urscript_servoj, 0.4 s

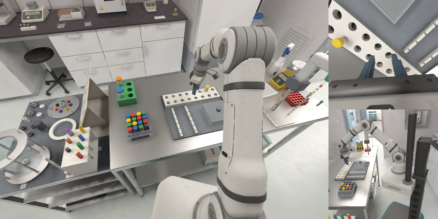R joints -13 41 87 0 52 -59, 652 131 98, 0 0 -100, -95 31 0, 37. Torso joints 554. Base. Head 13 51. Camera -2 167 700, 61 14 -78, 23 -97 0
servoj([-0.2186, 0.7193, 1.5158, -0.0016, 0.9074, -1.0323])
rq_move(169)
set_torso([0.554])
set_base([0.000, 0.000, 0.0000])
set_head([0.2270, 0.8900])

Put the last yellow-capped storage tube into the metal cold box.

servoj([-0.1038, 0.8729, 1.2241, -0.0019, 1.0454, -1.1384])
